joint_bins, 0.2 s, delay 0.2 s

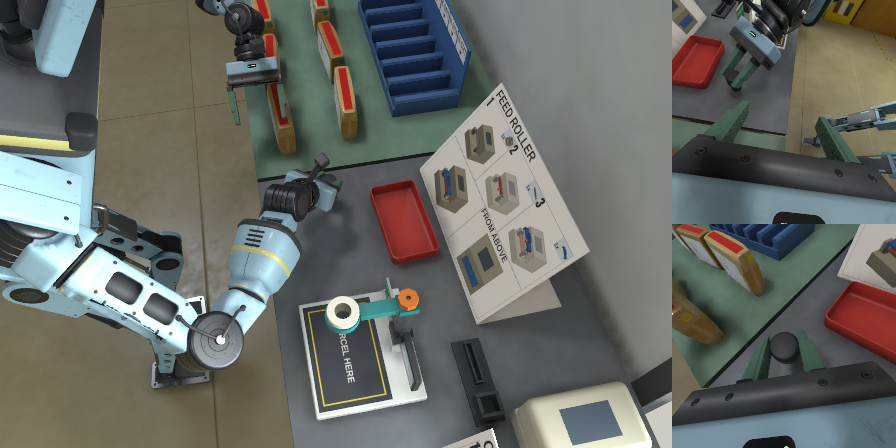R joints 69 32 -69 101 -140 41 16, 549 -16 850, 51 61 -61, 78 -63 1, 36. L joints 117 58 -116 118 -45 30 -68, 418 115 950, 0 -81 -58, -100 1 -1, 93. Torso joints 443. Base. Camera 439 -758 1875, 9 52 -85, 98 -18 -1

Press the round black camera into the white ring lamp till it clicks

127 148 139 147 132 137 137 61 128 128 128 128 128 128 128 216 128 128 128 128
